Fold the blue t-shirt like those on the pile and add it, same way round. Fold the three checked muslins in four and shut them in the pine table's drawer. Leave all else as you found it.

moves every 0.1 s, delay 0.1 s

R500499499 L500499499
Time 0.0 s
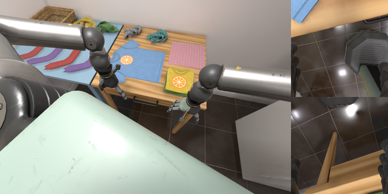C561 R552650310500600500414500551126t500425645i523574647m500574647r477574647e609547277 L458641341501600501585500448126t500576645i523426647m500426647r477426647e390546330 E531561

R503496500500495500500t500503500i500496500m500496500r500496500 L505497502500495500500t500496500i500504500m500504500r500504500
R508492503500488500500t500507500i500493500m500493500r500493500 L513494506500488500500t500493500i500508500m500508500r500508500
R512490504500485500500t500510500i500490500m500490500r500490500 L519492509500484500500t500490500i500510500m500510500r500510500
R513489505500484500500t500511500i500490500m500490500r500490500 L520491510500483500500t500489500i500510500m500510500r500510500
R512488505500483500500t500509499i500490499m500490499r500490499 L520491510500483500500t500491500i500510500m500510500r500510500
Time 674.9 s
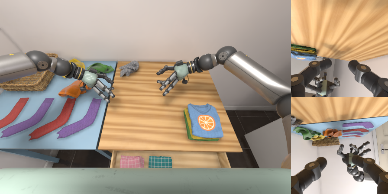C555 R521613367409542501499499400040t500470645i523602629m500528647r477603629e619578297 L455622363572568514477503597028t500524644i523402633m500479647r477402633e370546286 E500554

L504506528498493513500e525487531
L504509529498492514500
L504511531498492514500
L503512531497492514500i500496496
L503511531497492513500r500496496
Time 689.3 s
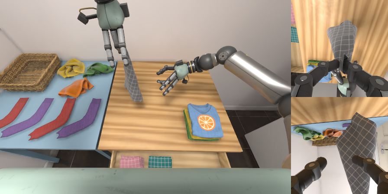C555 R520613367409542501499499400040t500470645i523602629m500528647r477603629e619577296 L480563353514599500500500600000t500511644i523413640m500493645r477412640e418488296 E500554

hold
hold
hold
hold
hold
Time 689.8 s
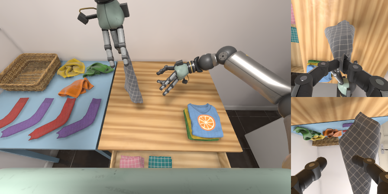C555 R520613367409542501499499400040t500470645i523602629m500528647r477603629e619577296 L480563353514599500500500600000t500511644i523413640m500493645r477412640e418488296 E500554

hold
hold
hold
hold
hold
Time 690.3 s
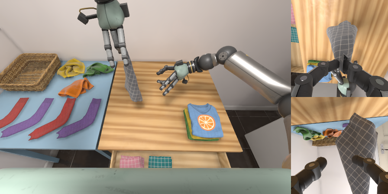C555 R520613367409542501499499400040t500470645i523602629m500528647r477603629e619577296 L480563353514599500500500600000t500511644i523413640m500493645r477412640e418488296 E500554

hold
hold
hold
hold
hold
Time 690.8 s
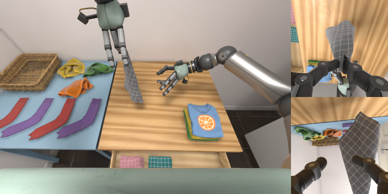C555 R520613367409542501499499400040t500470645i523602629m500528647r477603629e619577296 L480563353514599500500500600000t500511644i523413640m500493645r477412640e418488296 E500554

hold
hold
hold
L500499499501507500500
L500499501502514500500
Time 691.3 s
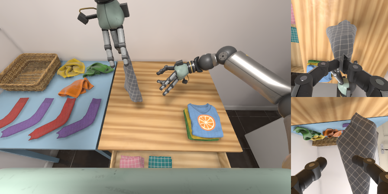C555 R520613367409542501499499400040t500470645i523602629m500528647r477603629e619577296 L480563353514599500500500600000t500511644i523413640m500493645r477412640e418488296 E500554

L500499501502517500500
L500499501502517500500
L500499502503516500500
L500499501503516500500
L500499501502516500500
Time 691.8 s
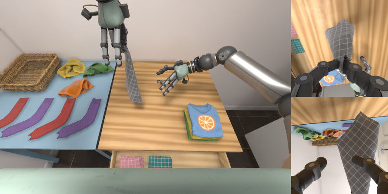C555 R520613367409542501499499400040t500470645i523602629m500528647r477603629e619577296 L481562354514599500529496596000t500511644i523413640m500493645r477412640e420487295 E500554

L500500501502516500500
L500500501503516500500
L500499501503516500500
L499499501502516500500
L499499501502516499500
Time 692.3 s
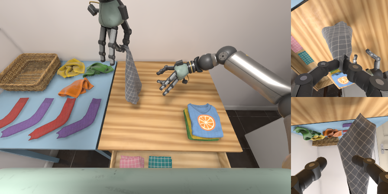C555 R520613367409542501499499400040t500470645i523602629m500528647r477603629e619577296 L481563356513599500557492582000t500511644i523413640m500493645r477412640e422485294 E500554

L500499501502516499500
L500500501502516500500
L500499501503516500500
L500499501503516500500
L500499501502516500500
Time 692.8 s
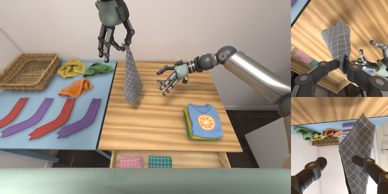C555 R520613367409542501499499400040t500470645i523602629m500528647r477603629e619577296 L482563357514599500580489560000t500511644i523413640m500493645r477412640e424484293 E500554

L500499501502516500500e505502504
L499499501502516500500
L499500502502516499500
L500499501502516499500e504501503
L500499501503516500500e503503505
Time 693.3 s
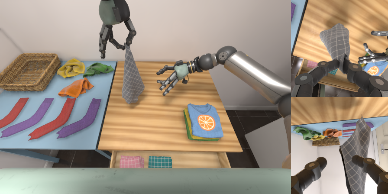C555 R520613367409542501499499400040t500470645i523602629m500528647r477603629e619577296 L482563359514599500594487531000t500511644i523413640m500493645r477412640e426484293 E500554

L500499501503516500500
L500500501502516500500
L500500501502516500500
L500499501502516500500e504502503
L500499501502516500500
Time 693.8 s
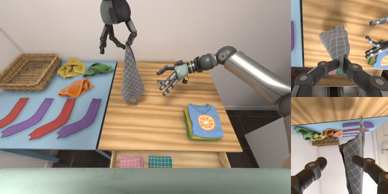C555 R520613367409542501499499400040t500470645i523602629m500528647r477603629e619577296 L483563360513599500599487501000t500510644i523413640m500493645r477412640e428483294 E500554

L500499501502516500500e504503504
L500499501503516499500
L500499501503516499500
L500499501502516500500e505503505
L500499501502516500500
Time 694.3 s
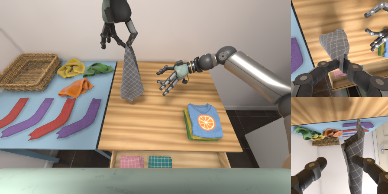C555 R520613367409542501499499400040t500470645i523602629m500528647r477603629e619577296 L483563361514599500594487469000t500510644i523413640m500493645r477412640e429484294 E500554

L500500502502516500500
L500500501502516500500
L500499501502516500500
L500499501502515500500
L499499500502509500500
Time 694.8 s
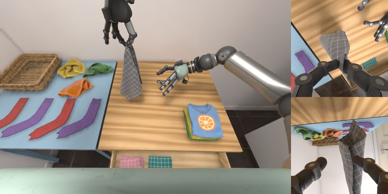C555 R520613367409542501499499400040t500470645i523602629m500528647r477603629e619577296 L484563363513599499580489441000t500510644i523413640m500493645r477412640e431483294 E500554

hold
hold
hold
hold
hold
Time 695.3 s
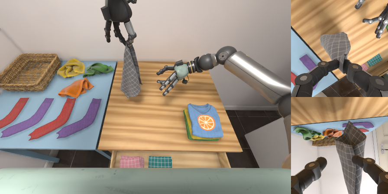C555 R520613367409542501499499400040t500470645i523602629m500528647r477603629e619577296 L484563363513599500575490435000t500510644i523413640m500493645r477412640e432483294 E500554

hold
hold
hold
hold
hold
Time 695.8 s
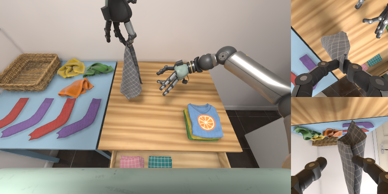C555 R520613367409542501499499400040t500470645i523602629m500528647r477603629e619577296 L484563363513599500575490435000t500510644i523413640m500493645r477412640e432483294 E500554

hold
hold
hold
hold
hold
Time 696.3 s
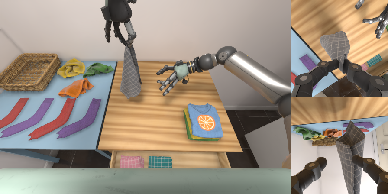C555 R520613367409542501499499400040t500470645i523602629m500528647r477603629e619577296 L484563363513599500575490435000t500510644i523413640m500493645r477412640e432483294 E500554

hold
hold
hold
hold
hold
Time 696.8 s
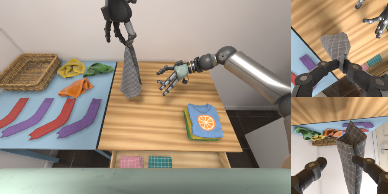C555 R520613367409542501499499400040t500470645i523602629m500528647r477603629e619577296 L484563363513599500575490435000t500510644i523413640m500493645r477412640e432483294 E500554

hold
hold
hold
hold
hold
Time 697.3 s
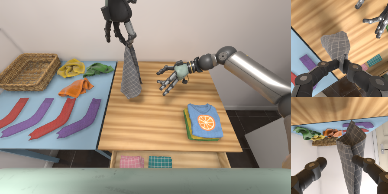C555 R520613367409542501499499400040t500470645i523602629m500528647r477603629e619577296 L484563363513599500575490435000t500510644i523413640m500493645r477412640e432483294 E500554

hold
R496500493501506501500
R493500488501512503500
R493499485501514503500
R493498486502514503500
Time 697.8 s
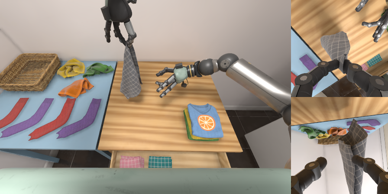C555 R519613364409540512487500401040t500470645i523602629m500528647r477603629e623580291 L484563363513599500575490435000t500510644i523413640m500493645r477412640e432483294 E500554

R493499487502514503500
R491500487501514503500
R484500488501515504500
R477499491502515504500
R473499492502514503500
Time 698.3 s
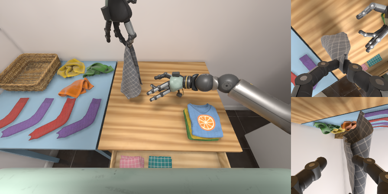C555 R513613359414534537461501408040t500470645i523602629m500528647r477603629e628587278 L484563363513599500575490435000t500510644i523413640m500493645r477412640e432483294 E500554

R474499492501513503500
R485499495500508502500
hold
hold
hold
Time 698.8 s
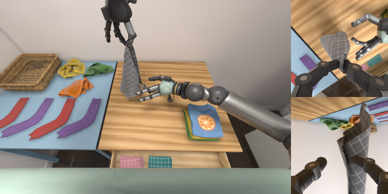C555 R505613357419531550447500415040t500470645i523602629m500528647r477603629e625594276 L484563363513599500575490435000t500510644i523413640m500493645r477412640e432483294 E500554

hold
hold
hold
hold
R499499499
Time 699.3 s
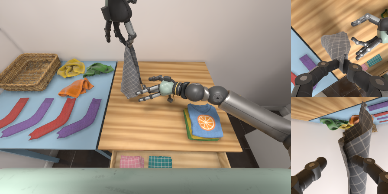C555 R505613357419531550447500415040t500470645i523602629m500528647r477603629e625594276 L484563363513599500575490435000t500510644i523413640m500493645r477412640e432483294 E500554

hold
R497500499
R494501501
R491502503
R490502503
R490502502
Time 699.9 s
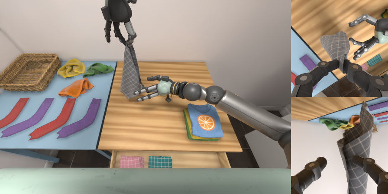C555 R502614358419531550447500415040t500470645i523602629m500528647r477603629e623596277 L484563363513599500575490435000t500510644i523413640m500493645r477412640e432483294 E500554

R491502502
R491502503
R490502503
R491502503501501499500
R491502503
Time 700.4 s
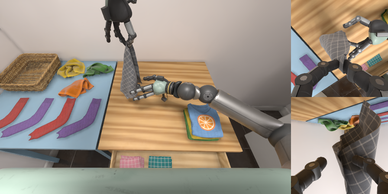C555 R498615360419530550447500415040t500470645i523602629m500528647r477603629e619598280 L484563363513599500575490435000t500510644i523413640m500493645r477412640e432483294 E500554

R490502502500500500500
R491502502
R493501502
R496500501
hold
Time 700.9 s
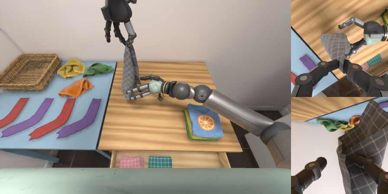C555 R493617362419531551447500415040t500470645i523602629m500528647r477603629e615601283 L484563363513599500575490435000t500510644i523413640m500493645r477412640e432483294 E500554

hold
hold
hold
hold
hold
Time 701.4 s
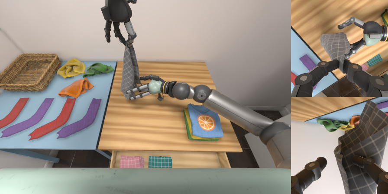C555 R493617362419531551447500415040t500470645i523602629m500528647r477603629e615601283 L484563363513599500575490435000t500510644i523413640m500493645r477412640e432483294 E500554

hold
hold
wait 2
Rt500502500m500498500
Rt500505500m500495500
hold
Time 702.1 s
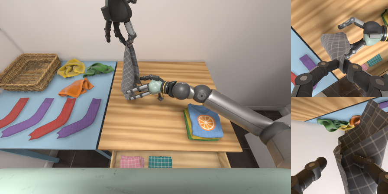C555 R493617362419531551447500415040t500470645i523602629m500528647r477603629e615601283 L484563363513599500575490435000t500510644i523413640m500493645r477412640e432483294 E500554

Rt500505500m500495500
Rt500505500m500495500
Rt500505500m500495500
Rt500505500m500495500
Rt500504500m500495500
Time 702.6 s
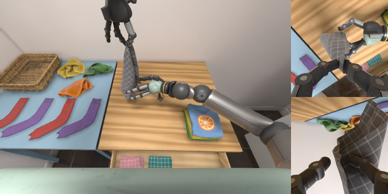C555 R493617362419531551447500415026t500477645i523602629m500520647r477603629e615601283 L484563363513599500575490435000t500510644i523413640m500493645r477412640e432483294 E500554

Rt500504500m500495500
Rt500504500m500495500
Rt500504500m500495500
Rt500504500m500495500
Rt500504500m500495500
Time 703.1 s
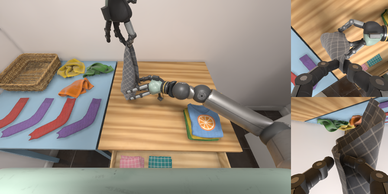C555 R493617362419531551447500415013t500483645i523602629m500513647r477603629e615601283 L484563363513599500575490435000t500510644i523413640m500493645r477412640e432483294 E500554

Rt500504500m500495500
Rt500504500m500495500
Rt500504500m500495500
Rt500504500m500495500
Rt500504500m500494500
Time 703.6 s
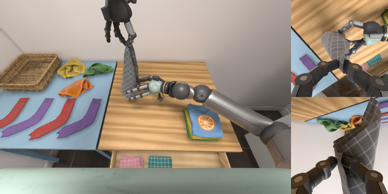C555 R493617362419531551447500415001t500488645i523602629m500506647r477603629e615601283 L484563363513599500575490435000t500510644i523413640m500493645r477412640e432483294 E500554

Rt500505500
Rt500506500
Rt500503499m500494498
Rt500507497i500498502m500488495r500499501
Rt500511495i500495504m500482492r500495504
Rt500512495i500494505m500481491r500492506
Ri500494505
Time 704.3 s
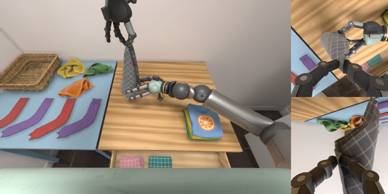C555 R493617362419531551447500415000t500489646i523599632m500505648r477599632e615601283 L484563363513599500575490435000t500510644i523413640m500493645r477412640e432483294 E500554

Ri500494505r500494505
Ri500494505r500493504
Ri500493505r500493504
Rr500493504
Rr500493504
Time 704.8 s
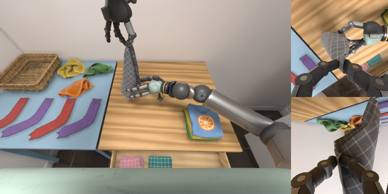C555 R493617362419531551447500415000t500489646i523591639m500505648r477588639e615601283 L484563363513599500575490435000t500510644i523413640m500493645r477412640e432483294 E500554

Ri500498501r500493504
Ri500498501r500493504
Ri500497501r500494503
Ri500496502
Ri500496502
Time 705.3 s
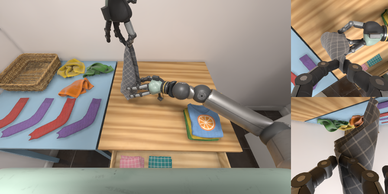C555 R493617362419531551447500415000t500489646i523587641m500505648r477580644e615601283 L484563363513599500575490435000t500510644i523413640m500493645r477412640e432483294 E500554

Ri500495503
Ri500495502
hold
Ri500498501
Ri500498501
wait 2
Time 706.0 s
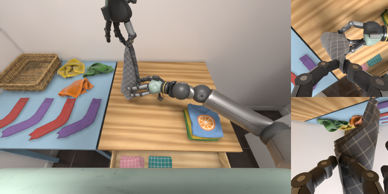C555 R493617362419531551447500415000t500489646i523579645m500505648r477578645e615601283 L484563363513599500575490435000t500510644i523413640m500493645r477412640e432483294 E500554

R510495498497497495500 L498501497500502499500
R521490496495495490500 L497504495500504499500
R526487495494494488500 L496505495501504499500
R525488495493493488500 L496505495501504500500
R523488496493493488500 L496504495501505500500
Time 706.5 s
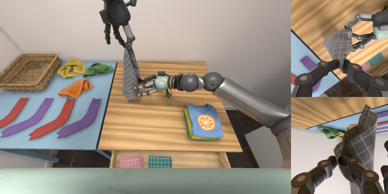C555 R502613360421545542453501412000t500489646i523578645m500504648r477578645e620592286 L483565362514599500572490431000t500510644i523413640m500493645r477412640e429483294 E500554

R522487497494493488500 L496505495501505500500
R521486497494493488500 L495505495501504499500
R520486497495494487500 L495505495500505499500
R517485496495494487500 L495504495500505500500
R516484496495493487500 L496505495501504500500
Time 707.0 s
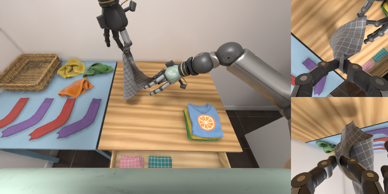C555 R514607358430566527465501406000t500489646i523578645m500504648r477578645e622577294 L481568360515599500565490425000t500510644i523413640m500493645r477412640e426483293 E500554

R515482496496493487500e492466520 L496505495501504500500
R513481496496493487500e492462518 L495505495501505500500
R512480497496493487500e489460518 L495504495501505500500
R510480497497493487500e487459517 L496504495501504500500
R508478496497493487500e484460516 L496505495500505500500
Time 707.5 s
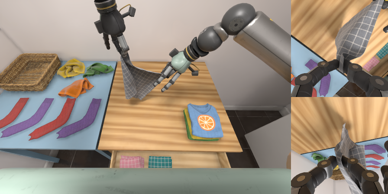C555 R523598356446583513477500403000t500489646i523578645m500504648r477578645e618558303 L479570358514599500558492419000t500510644i523413640m500493645r477412640e423483292 E500554

R507476496497494487500e482458514 L496505495500505500500
R505477496498494486500e480451511 L495504495501504500500
R504476496498493486500e479444506 L495504495501504500500
R502475495498493486500e474442503 L496505494501505500500
R501475495499493487500e471444499 L496505495501505500500
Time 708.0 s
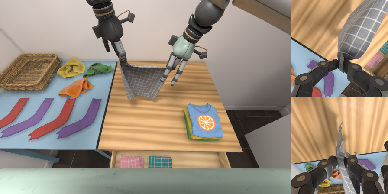C555 R527586354467594503490500401000t500489646i523578645m500504648r477578645e609532309 L477574356514599500551492414000t500510644i523413640m500493645r477412640e421483292 E500554

R501475496500493487500e468447496 L496504495501505500500
R501476496500494487500e467453494 L496504495501504500500
R501484497500497492500e477471496 L498502497500502500500
hold
hold
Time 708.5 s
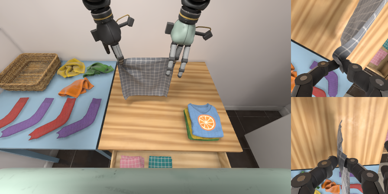C555 R529575353487599501499500400000t500489646i523578645m500504648r477578645e596507306 L476576354514599500545493411000t500510644i523413640m500493645r477412640e420484291 E500554

hold
hold
L499499498
hold
hold
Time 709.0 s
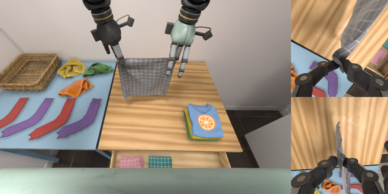C555 R528575353486599500499500400000t500489646i523578645m500504648r477578645e595507306 L476576354514599500545493411000t500510644i523413640m500493645r477412640e420484291 E500554

hold
hold
hold
hold
L500500499
